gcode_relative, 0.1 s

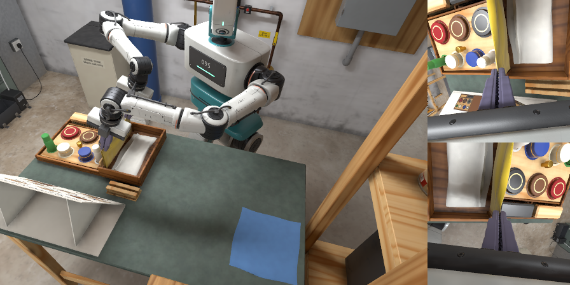R 431 -156 136, 19 -28 -94, 50 -80 34, 3. L 592 -60 139, 15 -32 -93, -49 79 -35, 3. Base. Camera 822 658 898, -52 -45 -73, -70 71 7

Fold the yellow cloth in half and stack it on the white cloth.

T1 G91 G1 X-1.4 Y1.8 Z-3.0 A0.0 B0.0 C0.0 S3.8
T2 G91 G1 X-1.8 Y0.9 Z-3.0 A0.0 B0.0 C0.0 S3.8
